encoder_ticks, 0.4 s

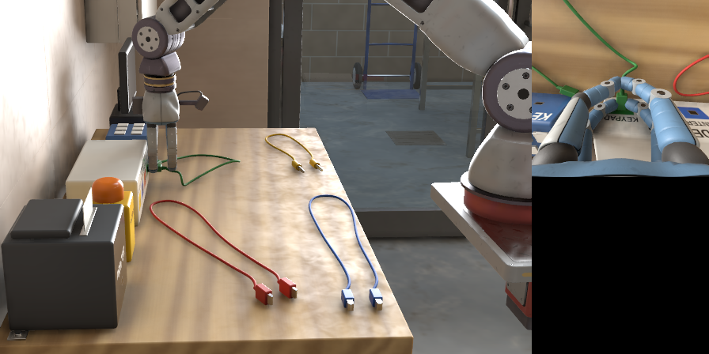R joints 30 50 81 -2 48 -120, 860 -337 45, 0 -3 -100, -2 100 -3, 0, tips 19 -3 146, 18 6 145, -18 14 145, -18 -11 145. Torso joints 387. Base. Camera 845 1181 536, -12 -94 -32, -99 12 1
2388,2612,2974,2021,2597,687,0,19,-3,146,18,6,145,-18,14,145,-18,-11,145,387,0,0,2048

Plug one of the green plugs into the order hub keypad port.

2388,2611,2974,2023,2590,687,0,19,33,118,18,-42,103,-18,-32,109,-18,33,109,387,0,0,2048
